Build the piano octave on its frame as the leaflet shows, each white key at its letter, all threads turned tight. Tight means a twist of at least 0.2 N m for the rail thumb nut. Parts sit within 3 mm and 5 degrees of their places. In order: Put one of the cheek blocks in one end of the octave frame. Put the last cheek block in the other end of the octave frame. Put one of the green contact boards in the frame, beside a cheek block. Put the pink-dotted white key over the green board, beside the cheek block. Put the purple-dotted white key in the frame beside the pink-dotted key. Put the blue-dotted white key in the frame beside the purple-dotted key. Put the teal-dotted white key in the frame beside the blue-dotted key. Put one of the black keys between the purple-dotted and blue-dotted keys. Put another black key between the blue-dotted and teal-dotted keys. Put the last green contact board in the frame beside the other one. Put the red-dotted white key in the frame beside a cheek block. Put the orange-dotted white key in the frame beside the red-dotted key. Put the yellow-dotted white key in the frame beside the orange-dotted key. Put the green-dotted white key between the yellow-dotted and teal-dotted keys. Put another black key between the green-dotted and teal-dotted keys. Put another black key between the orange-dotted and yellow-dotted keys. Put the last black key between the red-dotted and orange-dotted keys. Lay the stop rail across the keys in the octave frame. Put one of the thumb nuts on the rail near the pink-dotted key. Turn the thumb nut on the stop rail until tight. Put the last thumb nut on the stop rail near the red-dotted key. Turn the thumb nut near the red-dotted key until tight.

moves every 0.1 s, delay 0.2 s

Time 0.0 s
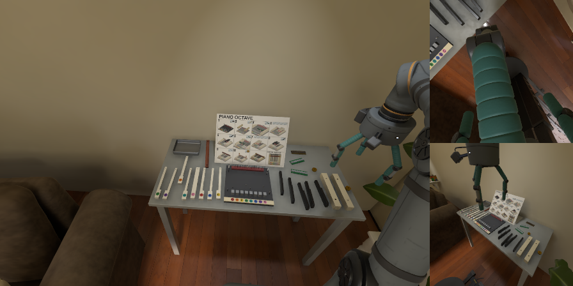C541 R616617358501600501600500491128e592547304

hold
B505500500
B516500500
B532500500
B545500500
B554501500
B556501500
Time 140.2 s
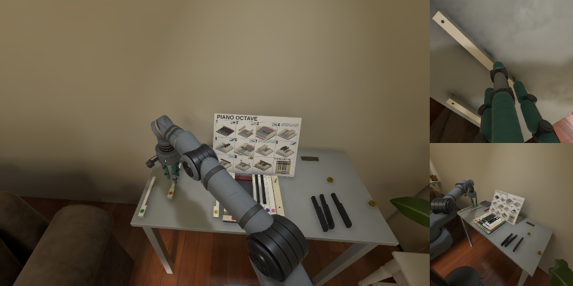C541 R454682401498600502599502490035e492605353

R500504501
R500506500
R500506500
R500505500
R500505501
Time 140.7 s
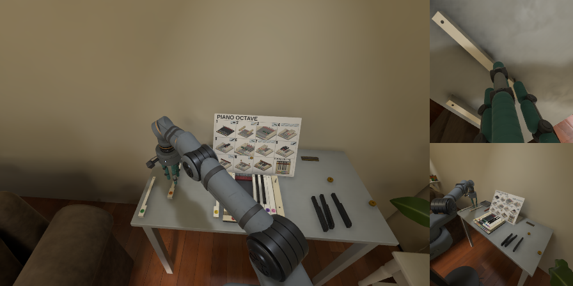C541 R454683401498600502599502490035e492606353

R500506500
R501506500
R501506501
R500506501
R499505500
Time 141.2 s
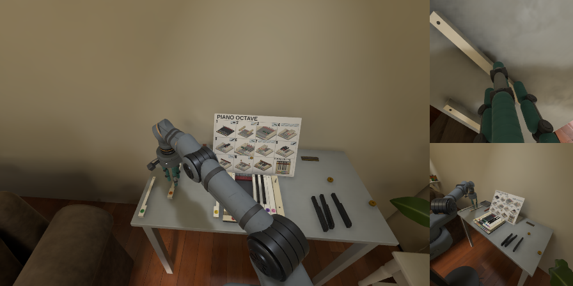C541 R454686401498600502599502490036e492608354

R500505500
R500506500
R500506500
hold
R500501500
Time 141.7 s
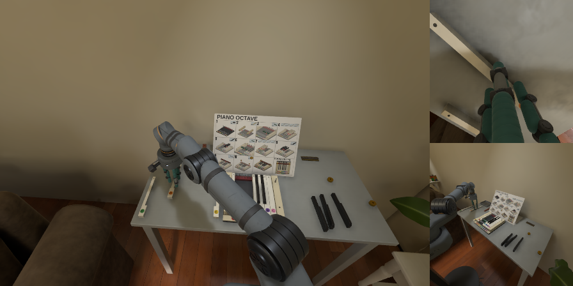C541 R455689402498600502599502490036e492610354

hold
hold
R500500500500500500480
hold
hold
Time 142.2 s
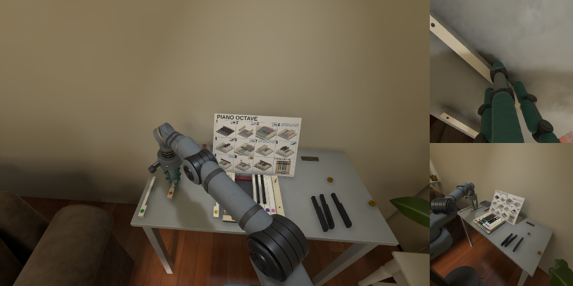C541 R454690401498600502599502490036e492611354

hold
hold
hold
hold
hold
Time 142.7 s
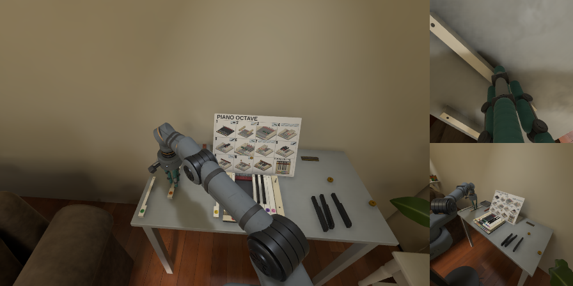C541 R454690401498600502599502490023e492610354

R500499500
R500492500e502498499
R500482500e500492500
R501470500e501484499
R503462499e501475499
R512460496e512469498
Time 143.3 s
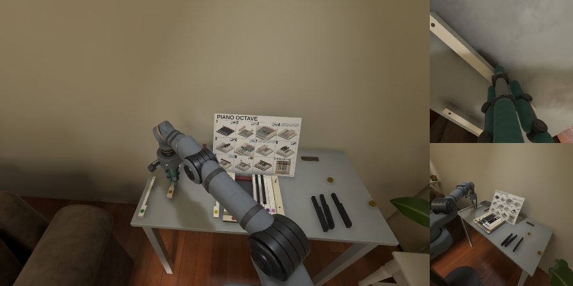C541 R454686402498600502599502490022e492609353

R525464492
R538475490
R547489486
R549498484
R550500484
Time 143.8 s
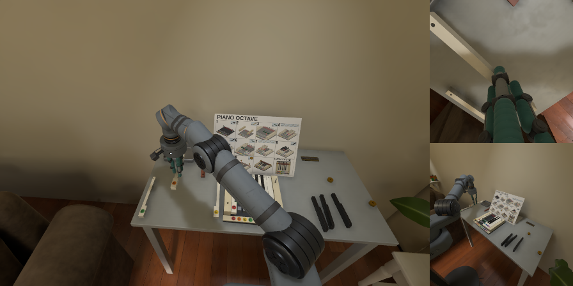C541 R464668399498600503599502490022e503593351

R550500485
R549500485499500499500
R549500485
R549500485e536489485
R550500486
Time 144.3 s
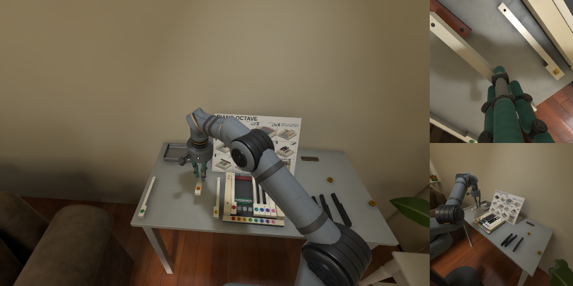C541 R491668391498600503599502490022e528583343

R550500486
R548500486
R547501486
R540508488498500499500
R530515491
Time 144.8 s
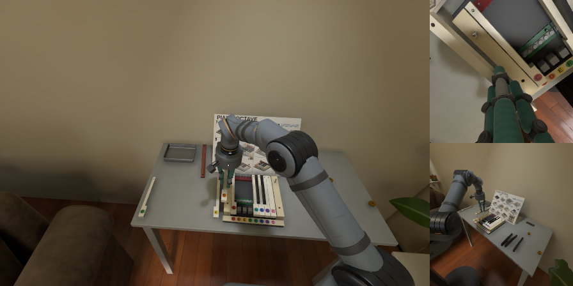C541 R518668383498600503599502490022e548576332

R517519495
R507518498
R501511499
R500503500
hold
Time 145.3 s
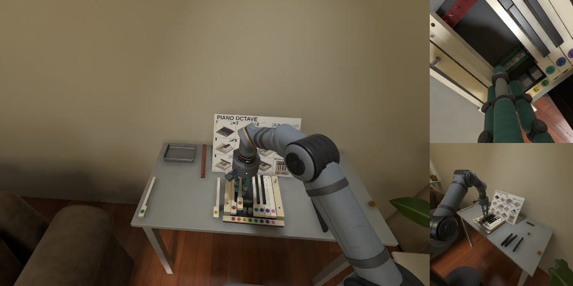C541 R532676378499600501599501490022e555577330

hold
hold
R500501500501500500500
R500502501501499499500
R500504500
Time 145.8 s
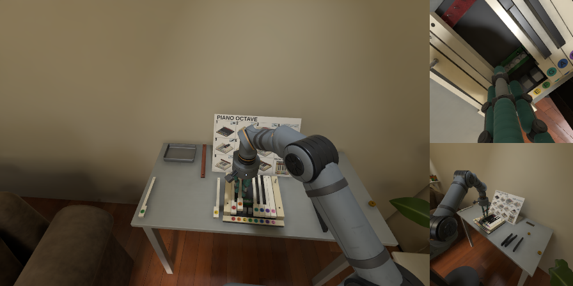C541 R532677378499600501599501490022e555577330

R499505500
R500506500
R500505500
R500505500
R500506500
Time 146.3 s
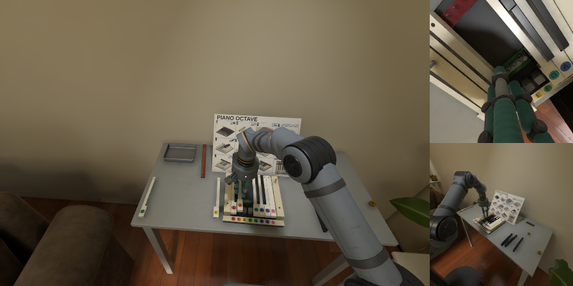C541 R532679378500600502600500491022e555578330

R500506500
R500506500e500508499
R500505500e500507500
R500503501
hold
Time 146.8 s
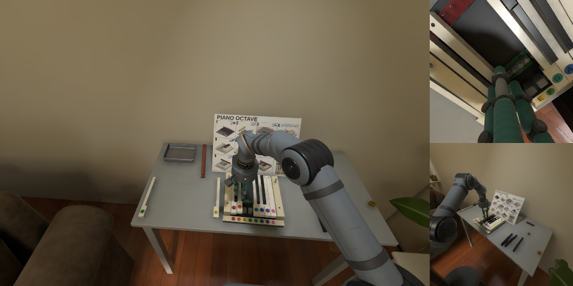C541 R532682378500600502600500491022e554580330

R500500500
hold
R500500500501500500510
R500500500500500500505
hold
hold
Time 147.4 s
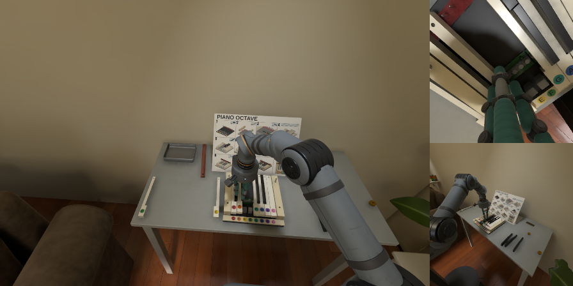C541 R532682378500600502600500491023e554580330

hold
R500494500
R500485500500500500503
R491482502500500499500
R478484503500499497500
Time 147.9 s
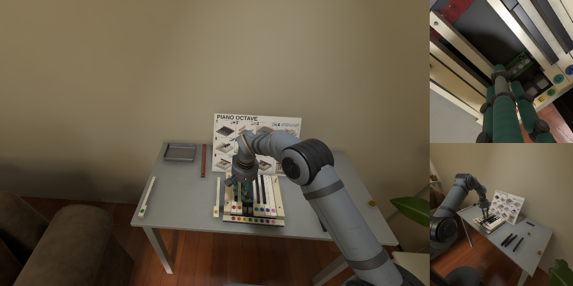C541 R532681378500600502600500491027e554580330

R463489506499498496500
R455495507498498495500
R458504506499498495500
R467512505500499496500
R480516503500499497500
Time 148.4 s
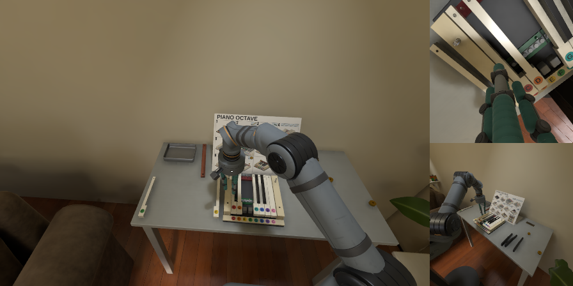C541 R518674381505600501600495493031e544579334

R491517502
R498512501
hold
hold
R500500500
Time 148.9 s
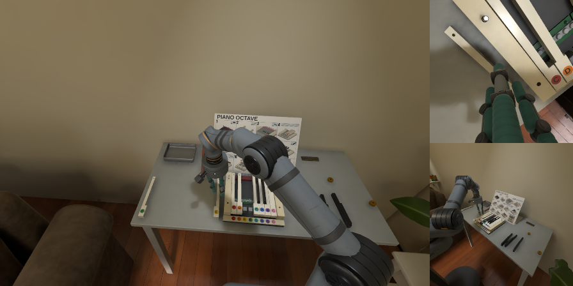C541 R508681382510600500599490494030e533586339

hold
R500502500
R499504500
R499506500
R499506500
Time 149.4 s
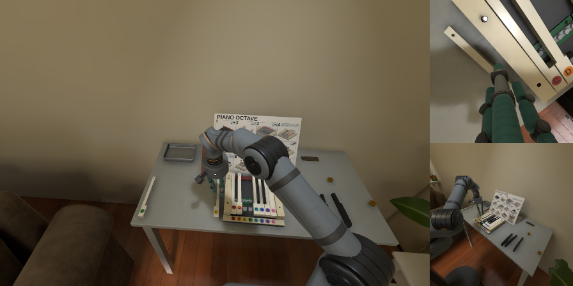C541 R508682382509600500599491495031e534586339

R500505500
R500505500
R500506500
R500506500500500501500e502507500
R500506500
